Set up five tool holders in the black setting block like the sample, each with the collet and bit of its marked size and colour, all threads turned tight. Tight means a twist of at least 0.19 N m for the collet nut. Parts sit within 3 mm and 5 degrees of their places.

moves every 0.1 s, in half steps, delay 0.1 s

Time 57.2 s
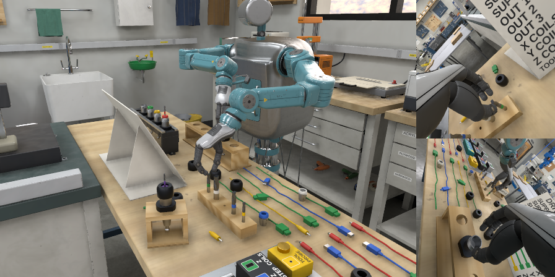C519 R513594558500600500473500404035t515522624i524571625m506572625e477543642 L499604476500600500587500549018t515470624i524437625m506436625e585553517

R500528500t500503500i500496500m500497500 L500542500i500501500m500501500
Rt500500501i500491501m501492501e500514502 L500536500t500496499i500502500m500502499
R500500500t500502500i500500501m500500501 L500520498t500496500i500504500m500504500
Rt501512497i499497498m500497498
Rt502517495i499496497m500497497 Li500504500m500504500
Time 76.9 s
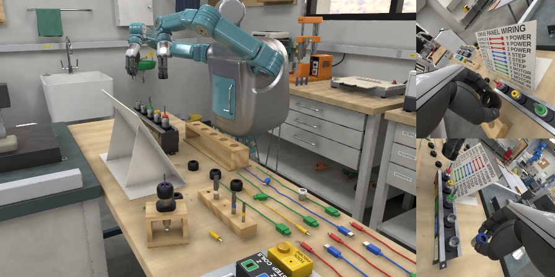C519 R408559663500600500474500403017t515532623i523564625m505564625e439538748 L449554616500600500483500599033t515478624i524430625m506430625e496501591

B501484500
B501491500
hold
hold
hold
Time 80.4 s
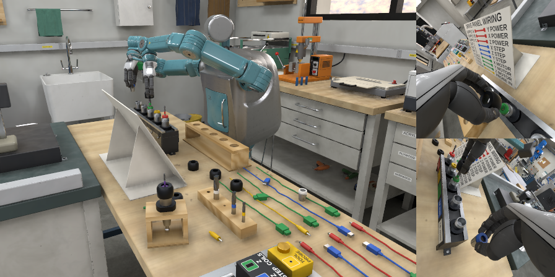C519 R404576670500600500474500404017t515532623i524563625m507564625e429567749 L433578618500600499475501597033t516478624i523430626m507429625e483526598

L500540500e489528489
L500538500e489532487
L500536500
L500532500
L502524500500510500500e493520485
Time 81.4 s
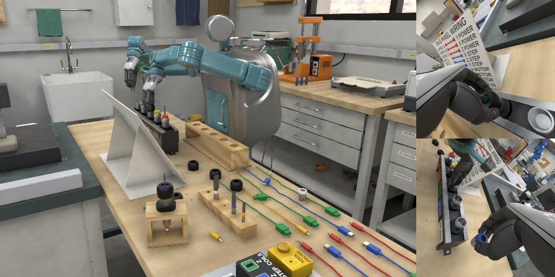C519 R404576670500600500474500403017t515532623i524563625m507564625e429567749 L433590618500600499527501596033t516478624i523430626m507429625e482532584

L500502500500608498500
L500502500500608498500
L500502500500606500500e549514414
L500502500500606500500
L500502500500606498500
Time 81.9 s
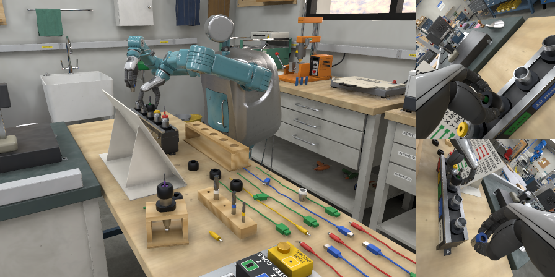C519 R404576670500600500474500403017t516532623i524563625m507564625e429567749 L433590618500600499595501531033t516478624i523430626m507429625e493534561

L500502500500600498500
L500502500500596500500e526534462
L500502500500594500500
L500502498500592498500
L500504498500594498500t501477494i499512497e481544508
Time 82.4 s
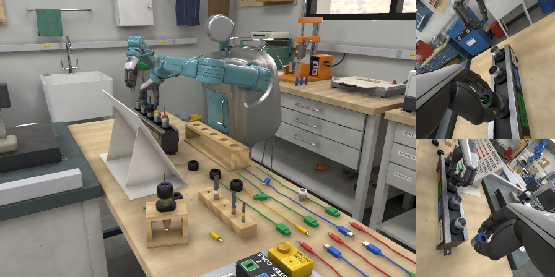C519 R404576670500600500474500403017t516532623i524563625m507564625e429567750 L433590618499600499577500437033t516478624i523430626m507429625e500546549

L500504500500600498500
L500502500500604500500
L500502500500606500500
L500502500498608500500e438510582
L500502500498608500500
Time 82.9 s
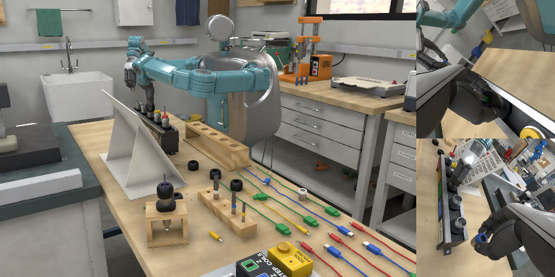C519 R404576670500600500474500404017t516532623i524563625m507564625e429567749 L433591618499600501496501400033t517477624i523430626m507429625e488555561

L500502500498588500500
L500502500498548500500t500478494
hold
L500502500496502500500
hold
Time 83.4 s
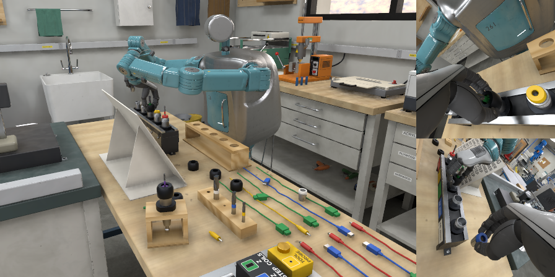C519 R404576670500600500474500403017t516532623i524563625m507564625e429567749 L433591618499600501448501415033t517478624i523430626m507429625e482554573

Lt499488497i499507498m500506498
Lt500499500i500501500m500501500
L500502500498498500500t500501500i500499500m500499500
Lt500501500i500498500m500498500
L498502498498480500500t500501500i500498500m500498500
L498502498498440500500t500502500i500497500m500497500e534500437
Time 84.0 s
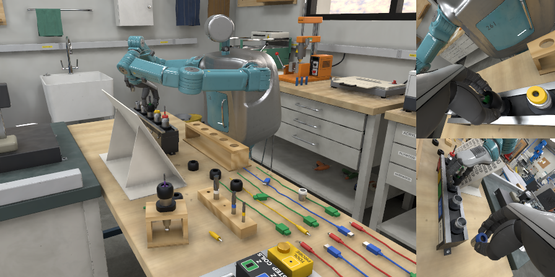C519 R404576670500600500474500403017t516532623i524563625m507564625e429567750 L433591618499600500449500414037t517480625i524428626m507428625e482554573

L500500496500408500500t500504500i500494500m500495500
L502498496502396500500t499503500m499496500
L502500500502394500500i500497500m499498500e564478420
L502500502502394502500i500500499
L502498500502398502500t499500500i500501500
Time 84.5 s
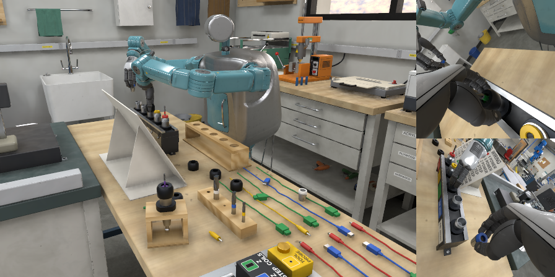C519 R404576670500600500474500403017t516532623i524563625m507564625e429567750 L433591617500600499523499403046t516483625i524422626m507423626e494552554

L502498500502404502500i500501500
L502498502502410500500
L502500502502412500500e503462508
L500500502502410500500
L500500502500406502500
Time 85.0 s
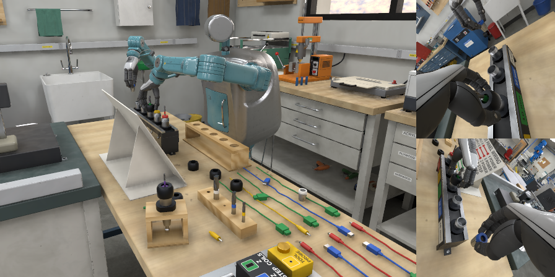C519 R404576670500600500474500403017t516532623i524563625m507564625e429567750 L434591617500600499589499455045t515483625i524423626m506423626e501539550

L500498502500398502500
L498498502500394502500
L498500500500392500500
L500500500500392500500
L500500502500392500500
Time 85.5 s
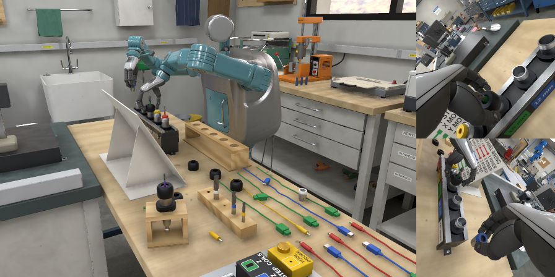C519 R404576670500600500474500403017t516532623i524563625m507564625e429567749 L433591618500600500590500544045t515483625i524423626m506423626e491532564

L500500502500392500500
L502502502500392498500
L502502502500392498500t500495500i500505500m500505500
L500500502498394500500e478508582
L500500502498418500500t500495500i500506500m500506500e489492567
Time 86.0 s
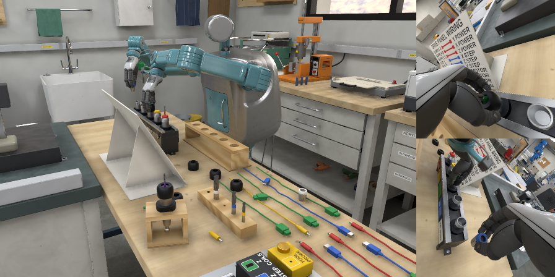C519 R404576670500600500474500404017t516532624i524563625m507564625e429567749 L433591618500600500503500600041t515481625i524425626m506425626e480536590

L500498500500460500500t500496500i500506500m500506500
Lt500496500i500501500m500501500
L500500500500500500500t500495499i499503499m500503499
L500500502500524500500t501484496i499507498m500507497
L502502500500564500500t502475493i498513497m500512496
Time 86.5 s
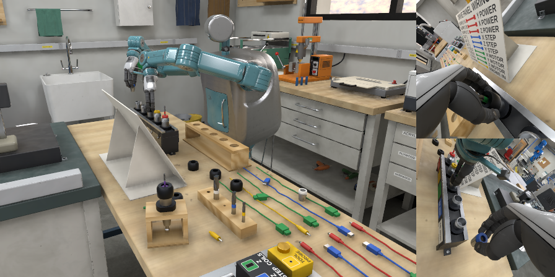C519 R404576670500600500474500403017t516532624i524563625m507564625e429567749 L433591618500600499477500597035t515478625i524428626m506428626e480535593

L502500500500596500500t502475492i499514496m500513495e517488431
L502500500500606500500t502475492i498515496m500514495
L500500500500606500500
L500500500500606500500i498514497
L500500498500606498500e537522407
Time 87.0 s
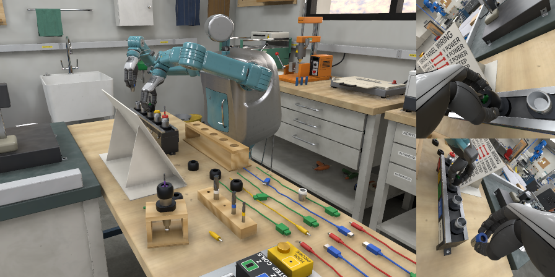C519 R404576670500600500474500403017t516532624i524563625m507564625e429567750 L433591618499600499560501580033t516477624i524429625m506429625e486532573

L500500498500606498500
L500500498500606498500
L502500498500608500500e552528421
L500500498500606500500
L500500498500600498500
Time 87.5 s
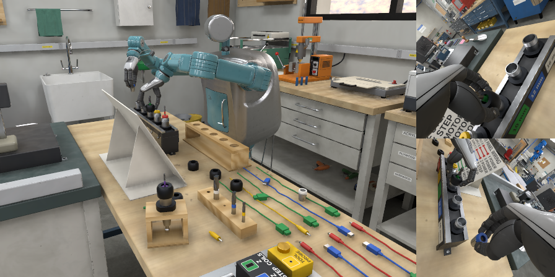C519 R404576670500600500474500403017t516532624i524563625m507564625e429567750 L434591618500600499600500503032t516477624i524430625m507429625e496539555

L500500498500596498500t500476493i498513496m499512496
L500500498502594498500
L498500498502594498500
L498500498500596498500
L498500498500600498500
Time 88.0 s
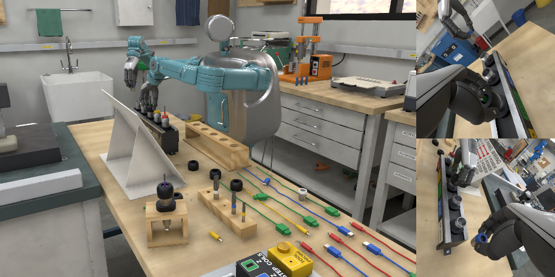C519 R404576670500600500474500404017t516532624i524563625m507564625e429567750 L434591617499600499565500424032t516477624i524430625m506429625e499550548

L498500500500604498500t500475493i498514497m500513496e446524557
L498500500500608498500e440502575
L498500500498608498500
Rt504522492m499491497 L498500500498602498500
L500500502498568498500t499477493m500513496
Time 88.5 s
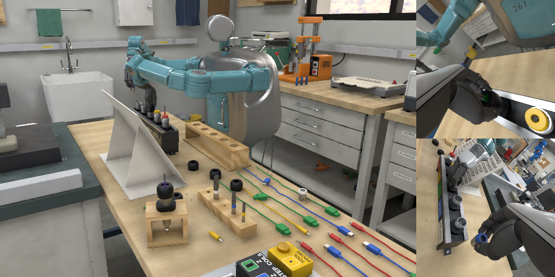C519 R404576670500600500474500404017t516532624i524563625m507564625e429567749 L433591617499600500476500403032t517476624i525429625m506429625e486555564

L500498502498528498500
Lt499478494i498513497m501512496
Lm501511496
Lt499483496i498510498m500509497
L500500500t499493498i499504499m499504499
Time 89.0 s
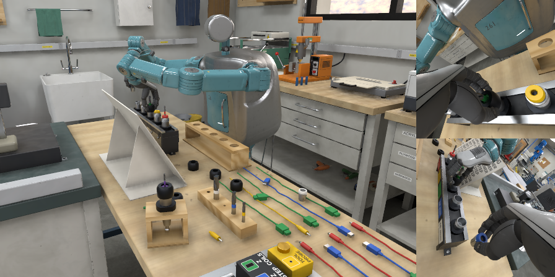C519 R404576670500600500474500403017t516532624i524563625m506564625e429567749 L433591617500600500448500414033t516477624i525429625m507429625e482554573

Lt500500499i500499500m499500500
L498500500500498500500t500501500i500499500m500499500
L498500500500494500500t500501500i500498500m500498500
L500500500500460500500t500502500i500498500m500498500e520500456
L500500498500422500500t500505500i500495500m500495500
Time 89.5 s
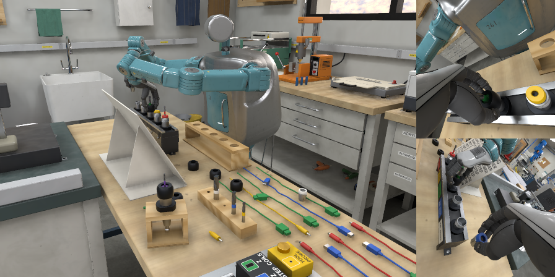C519 R404576670500600500474500404017t516532624i524563625m506564625e429567749 L433591618500600499453499412038t516479624i525427626m506427626e482554573

L502500498500400500500m500496500
L502500500502394500500t499503500i499498500e563488414
L502500502502394502500
L504500500502396502500m501500500
L504498500502400500500
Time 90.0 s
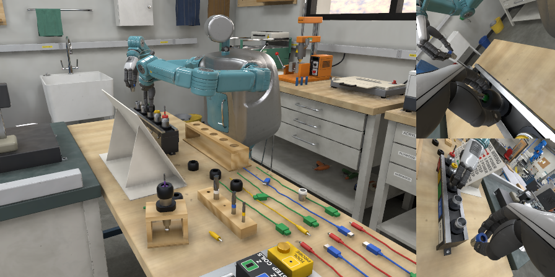C519 R404576670500600500474500403017t516532624i524563625m506564625e429567749 L433591617500600498541498409046t515483624i524423626m506423626e495552553

L502498502504406500500
L502500502502410502500
L502500502502410500500e494468516
L500500502502406500500
L500500502502400502500
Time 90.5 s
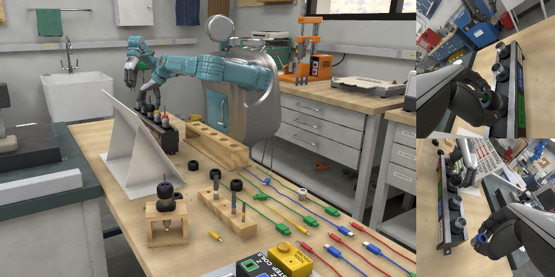C519 R404576670500600500474500403017t516532624i524563625m506564625e429567750 L434591617500600500598500480046t515484624i524423626m507423626e499539552

L498500502500394502500
L498500502500392500500
L500500500500392500500e449476587
L502500500498392500500
Rt502522491m500491496 L500498502498392500500
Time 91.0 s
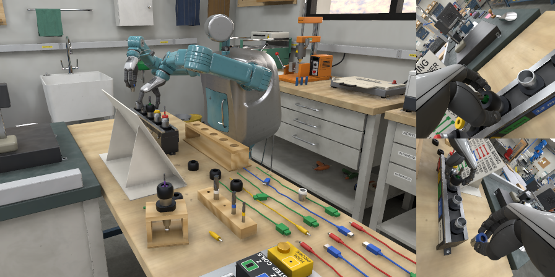C519 R404576670500600500474500403017t516532624i524563625m506564625e429566750 L433591617499600500572501569046t515484624i524423626m507423626e487533571

L500500502500392498500
L500502502500392498500t500497500i500504500m500504500e465518585
L502502502500392500500t500491500i500506500m500506500e474512582
L502500502498404500500t500490500e485502573
L500498500498442500500t500496500i500506500m500506500
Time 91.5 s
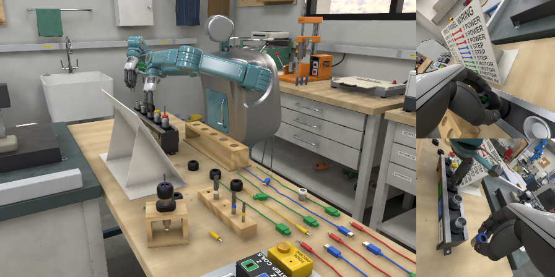C519 R404576670500600500474500404017t516532623i524563625m507564625e429567749 L433591618500600500491500600037t515479624i524427626m507427626e480536589

Lt501497499i500504499m500504498
Lt502487497i499508498m499509497
L500500500500510500500t502482495i499509497m499509496
L502500502500548500500t502482496i499508498e513478473
L502500500500586500500t502482496i499509498m500510497e516482439
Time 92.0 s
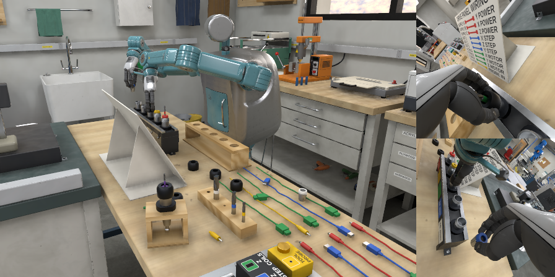C519 R404576670500600500474500403017t516532623i524563625m507564625e429566750 L433591618500600499481501598033t515477624i524429625m506429625e479536594

L502500498500604500500
L500500500500606498500t501480495i498511498m500511497
L500500500500606498500t501477494i498512498m500511497e531500413
L502500500500608498500t501474493i498513497m499512496
L502500498500608500500
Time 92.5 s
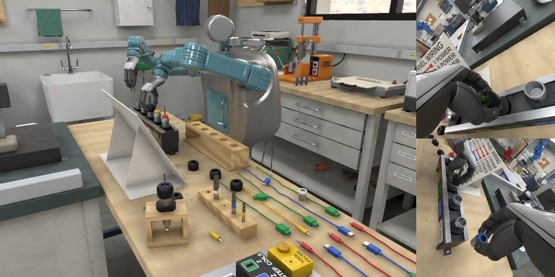C519 R404576670500600500474500403017t516532623i524563625m507564625e429567749 L433591618500600499569501572033t516477624i524430626m506429625e485533575

L502500498500606500500
L500500498500606498500
L500500498500606498500
L500500498502602498500t500476493
L500500498502598498500
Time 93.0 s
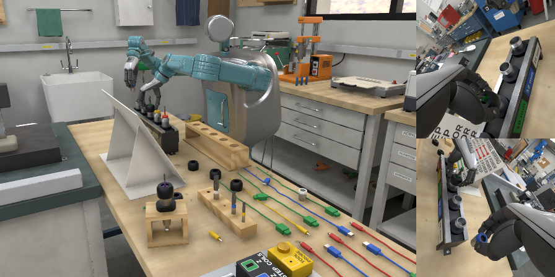C519 R404576670500600500474500403017t516532623i524563625m507564625e429567749 L434591618500600499598500482033t516477624i523429626m506429625e497540553

L498500498500594498500
L498500498500594498500
L498500498502596498500
L498500498502598498500t499477493i499513497m501512496
L498500498500602498500e453530550
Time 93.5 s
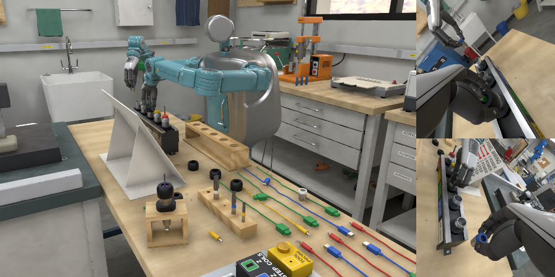C519 R404576670500600500474500404017t516532623i524563625m507564625e429567749 L434591617499600499549500413033t516477624i524429626m506429625e498551549

L498500498500606498500e445508567
L498500500500606498500
L496500500498606498500
L498500500498584498500t499478494i498512497m499512496
L500500500500542498500
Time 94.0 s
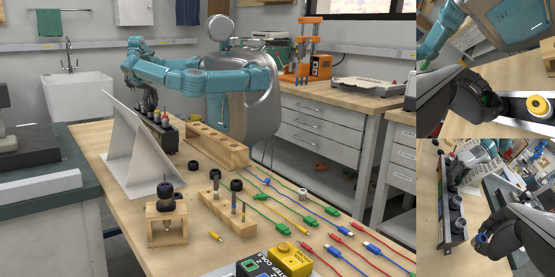C519 R404576670500600500474500403017t516532623i524563625m507564625e429567750 L433591617499600500458499409033t516477624i524429626m507429625e485555567

L500500500498512498500
hold
hold
Lt500489498i499506499m500506499
Lt500499500i500500501m500500501
L498500500500498498500t500501500i500499500m500499500
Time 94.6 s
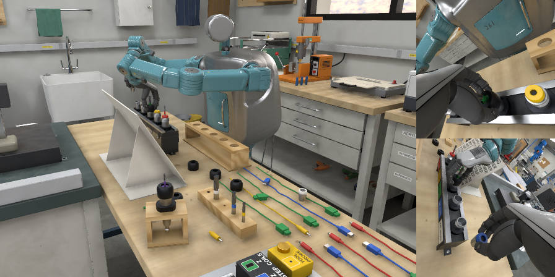C519 R404576670500600500474500403017t516532623i524563625m507564625e429567750 L434591617499600500448499415034t515477624i524429626m507428626e482555573

L498500500500490498500t500501500i500499500m500498500e505494490
L500500500500456500500t500502500i500498499m500498499
L500500500500418500500t500503500i500498500m500498500
L502500498500398500500t500505499i499495499m500496499e559500407
L502500500502392500500t500504500m500498500
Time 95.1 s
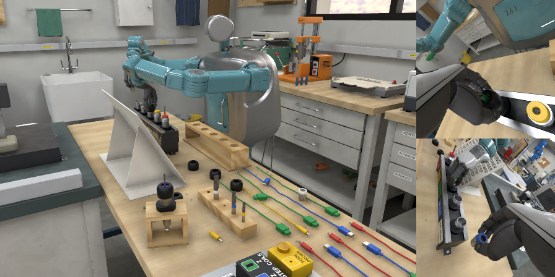C519 R404576670500600500474500403017t516532623i524563625m507564625e429567749 L433592617499600499486499401040t515480624i524425626m507425626e486555564

L502498502502394500500t500502500i499498500
L502500502504396500500e551456451
L502498502504402500500i500501500
L502498502502408500500
L502500502502410500500
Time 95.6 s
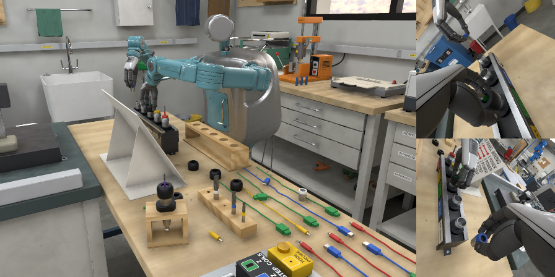C519 R404576670500600500474500403017t516532623i524563625m507564625e429567750 L434591617500600499571499430045t515483624i523423625m507423626e500546549

L502500500502408500500e492474515
L500500500502404500500
L498500502500398502500
L498498502500394502500
L500498502500392500500e450472579
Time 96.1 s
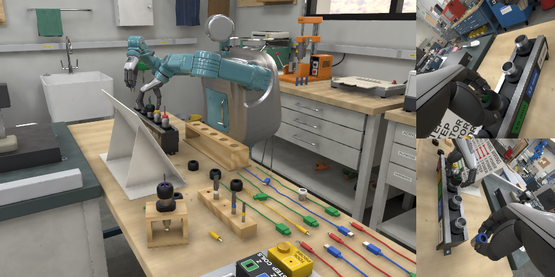C519 R404576670500600500474500403017t516532623i524563625m507564625e429567749 L434591618500600500598500519045t515483624i523423625m507423626e494536558

L500500500500392500500
L500502502498392500500e451490592
L500500502498392500500
L500500502498392500500
L500500502500392500500t500496500i500503500m500505500e468516583
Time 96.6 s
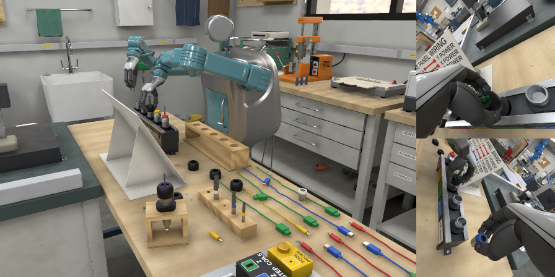C519 R404576670500600500474500404017t516532623i524563625m507564625e429567749 L433591618499600500547501588045t515483624i523423625m507423626e484534576

L500500502500392498500t500490500i500509500m500506500e476514580
L502500500500406500500t500495500i500510500e485500569
L502500500500448500500t500496500i500504500m500506500
L500500500500484500500t501495499m500505499
Lt502484496i499506498m499508497
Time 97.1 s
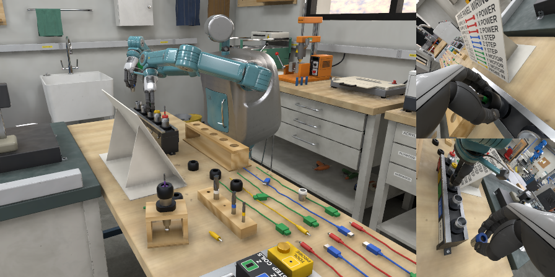C519 R404576670500600500474500403017t516532623i524563625m507564625e429567749 L433591617500600500475500597035t515479625i524429626m507428626e479536594

L500500502500512500500t503476493i499510497m499511495
L500500502500552500500t503475493m499512495
L502500500500588500500t501481495i499509498m500510496e516484439
L502500498500604500500t501483496i499508498m500510497
L500500498500608500500t500480495i498510498m500511497
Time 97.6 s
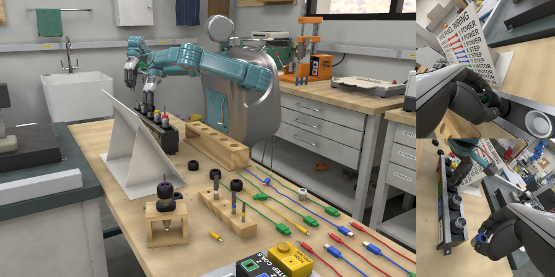C519 R404576670500600500474500403017t516532623i524563625m507564625e429567749 L433592618500600500529500596033t516477624i524429625m506429625e482533584

L500500498500608500500t500477493i498511497m500512496e531500415
L502500498500606498500t501475493m500513496
L500500498500606498500e541524410
L500500498500606500500t500476493
L500500498500608500500
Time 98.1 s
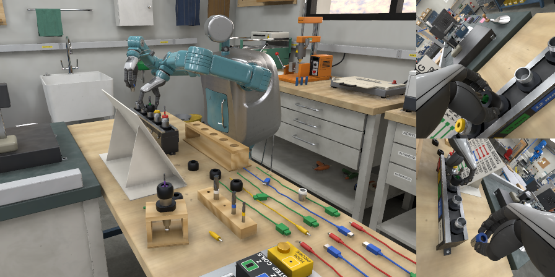C519 R404576670500600500474500403017t516532623i524563625m507564625e429567749 L434591618500600499596500529033t517477624i524430625m506429625e492537561

L500500498500606500500
L500500498502602498500
L500500498502598498500e528534463
L498500498502596500500
L498500498500594500500
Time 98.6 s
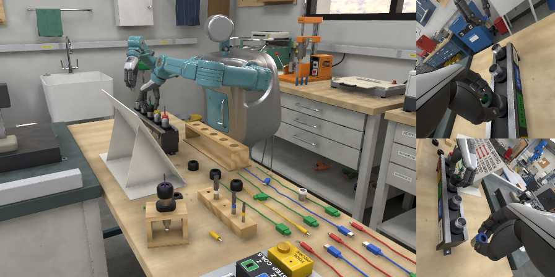C519 R404576670500600500474500403017t516532623i524563625m507564625e429567750 L434592618499600499580500440033t516476624i524429625m506429626e500546548

L498500498500594498500e481538512
L498500498500596498500
L498500498500598498500
L498500498500604498500t499476492i499512497
L498500498500606498500e435506584
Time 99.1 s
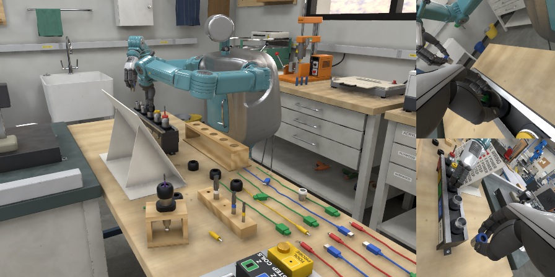C519 R404576670500600500474500404017t516532623i524563625m507564625e429567749 L434592617499600499503499400033t516476624i524429625m506428626e491556557

L498500500500608498500
L498500500500584498500
L500500500498542498500
L500498500
hold
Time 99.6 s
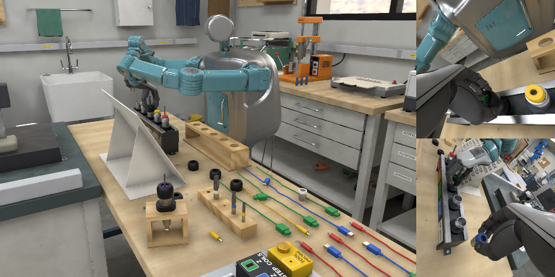C519 R404576670500600500474500403017t516532623i524563625m507564625e429567749 L433592617500600500448500415032t515476624i524430625m506428626e482555573

Lt499484496i498508499m500510497
Lt499492498i499504499m500505498
Lt500499500i500501500m500501500
L498500500t500501500i500499500m500499500
L498500500500498500500t500501500i500499500m500499500
L500500500500476502500t500501500i500498500m500498500
L500500500500436502500t500502500i500498500m500498500e537502429
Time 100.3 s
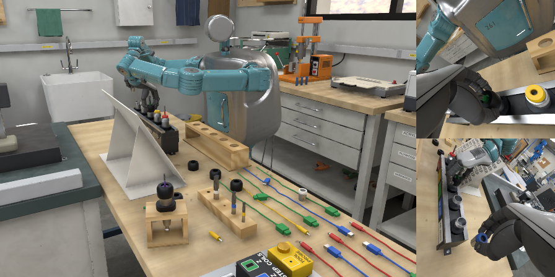C519 R404576670500600500474500403017t516532623i524563625m507564625e429567749 L433592617500600500449500414037t515478624i524427625m506426626e481555574

L502500498500406500500t500504500i500496500m500496500
Rt503521493m499490496 L502500498502394500500
L502502500502394500500i500498500e562482422
L502500500502396500500i499500500
L502498500502398500500m500501499
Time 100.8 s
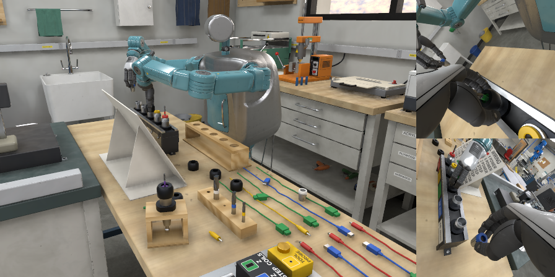C519 R404576670500600500474500403017t516532623i524563625m506564625e429567750 L433592617500600498525498403045t515482624i525423625m506422626e494553554

L502498502504404502500
L502500502502410502500
L502502502502410500500e499462512
L500500502502408500500e486476521
L500498502502402502500
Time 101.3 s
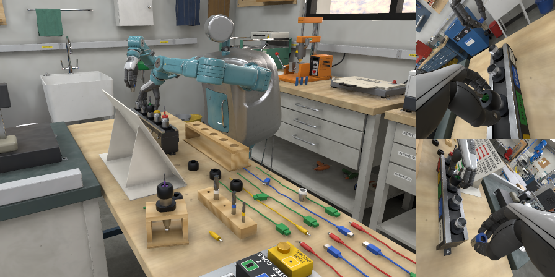C519 R404576670500600500474500403017t516531624i524563625m506563625e429567749 L434592617500600499593499464044t515483624i524424625m506424625e499540551

L500498502500396502500
L498500502500392500500
L498500500500392500500e450474583
L498500500500392500500
L500500500498392500500
